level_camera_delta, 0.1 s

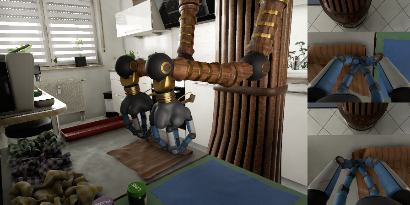R -56 309 807, 17 98 12, -14 14 -98, 3, tips 0 -11 175, 11 -2 175, -1 11 176, -12 1 176. L 60 309 650, 16 98 12, 98 -14 -16, 6, tips 0 13 174, 11 1 173, -2 -12 174, -12 0 173. Base. Camera 1100, -1 22 98, 100 5 0

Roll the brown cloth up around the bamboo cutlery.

R500502500500500500497t500505497i491502494m502489493r512499493 L499501499500500500494t500497498i494498496m501507496r505500497 B500500500
